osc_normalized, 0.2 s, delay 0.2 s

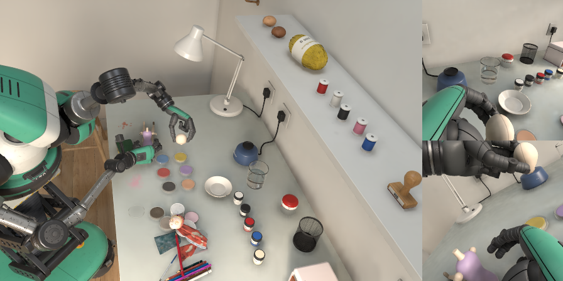R 270 433 52, -53 78 -34, 82 57 3, 61, tips 15 9 124, 24 84 126, 7 85 125, -10 41 61, -22 40 55. L 432 450 145, 40 -55 -73, -84 -54 -5, 34, tips 14 -19 124, 24 -69 125, 7 -66 125, -10 -43 56, -22 -42 51. Camera 1013 -494 1119, -33 68 -66, 86 50 9

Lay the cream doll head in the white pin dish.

[0.013, -0.234, 0.063, 0.000, 0.000, 0.000, -0.32, 0.000, 0.000, 0.000, 0.000, 0.000, 0.000, 0.000, 0.000, 0.000, 0.000, 0.000, 0.000, -0.002, 0.000, 0.009, 0.270, -0.023, -0.073, 0.023, -0.022, 0.017, 0.60, 0.000, 0.000, 0.000, 0.000, 0.000, 0.000, 0.000, 0.000, 0.000, 0.000, 0.000, 0.000, 0.000, 0.000, 0.000]
